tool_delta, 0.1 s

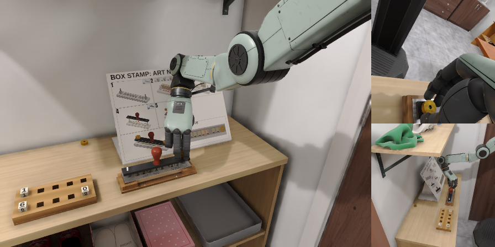R 3 440 684, 0 100 2, -13 2 -99, 21, tips 19 35 149, 31 75 150, 8 75 150, -14 49 79. Camera 508, 1 45 89, 100 -3 0

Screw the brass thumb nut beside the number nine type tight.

R500501501500500501484t501507497i499498498m500499499r500500498
